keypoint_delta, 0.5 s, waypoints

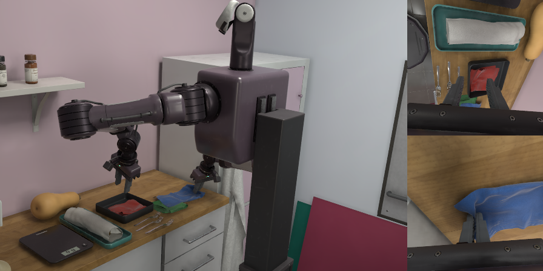R 14 812 1909, -29 92 25, -75 -6 -66, 3. L -257 634 1501, -16 92 35, -74 -35 58, 40. Base. Camera 1708, 2 27 96, 100 -6 0

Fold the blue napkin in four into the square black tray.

R497503498505501502499501496 L499500501501501500501501500 B500500500
